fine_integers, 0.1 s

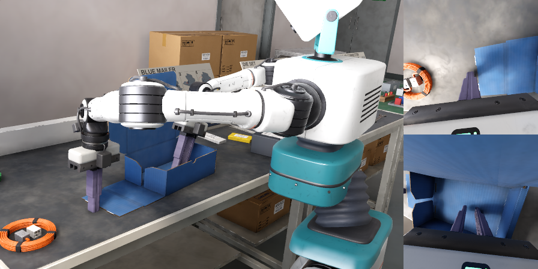R 473 30 820, 3 36 -93, -4 -93 -36, 26. L 488 377 812, 0 3 -100, -5 -100 -4, 0. Base. Camera -281 1076 1350, 52 -80 -30, -83 -56 7
47262,2964,82004,-27773,609,-255,2555,48792,37674,81233,-31057,716,-51,0,0,0,0

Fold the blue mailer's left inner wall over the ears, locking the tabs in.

47194,2926,80391,-27784,623,-162,2631,48837,37316,81033,-31058,759,-35,16,3,-4,-2
